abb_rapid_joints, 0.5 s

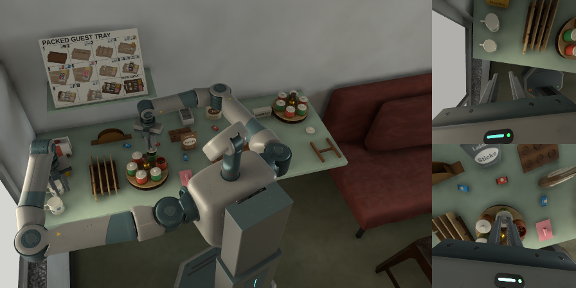R joints 89 6 -91 84 -91 89 -57, 605 74 119, 1 0 -100, -71 -71 -1, 15. L joints 111 79 -97 108 98 -101 30, 484 521 239, 0 0 -100, 0 -100 0, 30. Torso joints 656. Base. Camera -576 509 1558, 54 -38 -75, -54 -84 4
T_ROB_R: MoveAbsJ [89.4,5.9,-90.8,84.4,-91.2,88.9,-56.5], vmax, fine, tool0;
T_ROB_R: g_MoveTo 15.5;
T_ROB_L: MoveAbsJ [111.0,79.1,-96.9,108.2,97.9,-101.4,29.8], vmax, fine, tool0;
T_ROB_L: g_MoveTo 29.8;
Set_torso [655.7];
Set_base [0.0,0.0,0.0];

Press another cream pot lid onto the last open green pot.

T_ROB_R: MoveAbsJ [89.0,5.8,-91.1,84.9,-91.5,88.6,-55.8], vmax, fine, tool0;
T_ROB_R: g_MoveTo 7.6;
Set_base [0.0,-0.1,0.0];
